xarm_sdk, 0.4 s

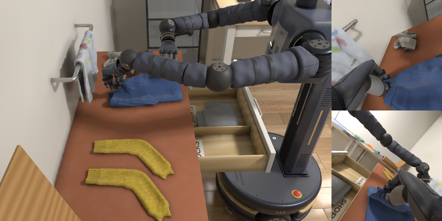R 525 -11 837, -2 52 -85, -3 85 52, 0, tips 14 38 124, 22 51 126, 4 49 126, -13 47 122, -28 49 109. L 753 61 821, 8 -10 -99, -64 76 -13, 0, tips 15 -38 123, 21 -50 125, 4 -47 125, -13 -47 122, -28 -49 110. Base. Camera 573 1121 1550, -1 -77 -63, -100 1 0
right.set_servo_cartesian([525.5, -11.1, 836.9, 148.6, 0.1, -177.7])
right.set_gripper_position(0)
right.move_thumb(14.1, 38.1, 124.1)
right.move_index(21.5, 50.6, 125.8)
right.move_middle(3.7, 49.4, 126.0)
right.move_ring(-12.6, 47.3, 122.1)
right.move_little(-27.8, 49.3, 109.1)
left.set_servo_cartesian([753.3, 61.1, 821.0, -172.7, 0.1, -139.7])
left.set_gripper_position(0)
left.move_thumb(15.2, -37.7, 123.1)
left.move_index(21.5, -49.7, 125.5)
left.move_middle(3.5, -46.5, 125.3)
left.move_ring(-12.8, -46.7, 121.7)
left.move_little(-28.0, -48.8, 109.7)
base.move(0.0, 0.0, 0.0)

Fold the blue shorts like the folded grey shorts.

right.set_servo_cartesian([527.2, -31.4, 787.8, 143.5, 0.1, -177.3])
right.move_thumb(20.6, 77.7, 101.8)
right.move_index(18.1, 25.0, 112.6)
right.move_middle(5.2, 36.7, 118.7)
right.move_ring(-12.6, 47.1, 122.0)
right.move_little(-27.6, 50.0, 109.1)
left.set_servo_cartesian([754.2, 49.5, 797.0, -173.6, 0.1, -138.5])
left.move_thumb(20.6, -74.6, 102.5)
left.move_index(17.4, -25.2, 112.0)
left.move_middle(5.7, -35.9, 118.8)
left.move_ring(-12.8, -47.4, 121.7)
